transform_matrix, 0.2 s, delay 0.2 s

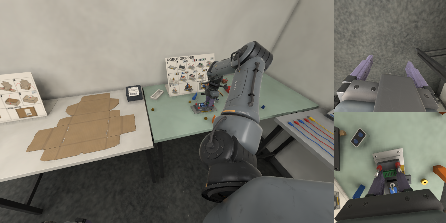R -59 -823 850, 0 0 -100, -34 94 0, 35. L 487 -49 775, 0 0 -100, 0 -100 0, 94. Base. Head -84 44. Camera 169 -82 1447, 8 -72 -69, -99 -10 0
right matrix: -0.941 -0.340 -0.003 -0.059 -0.340 0.941 -0.002 -0.823 0.003 -0.001 -1.000 0.850; gripper: 0.035
left matrix: 1.000 0.000 0.000 0.487 0.000 -1.000 0.000 -0.049 0.000 0.000 -1.000 0.775; gripper: 0.094
base: 0.000 0.000 0.000
head: -1.466 0.766

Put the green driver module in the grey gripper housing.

right matrix: -0.940 -0.340 -0.003 -0.059 -0.340 0.940 -0.004 -0.823 0.004 -0.003 -1.000 0.854; gripper: 0.050
left matrix: 1.000 0.000 0.000 0.488 0.000 -1.000 0.000 -0.049 0.000 0.000 -1.000 0.775
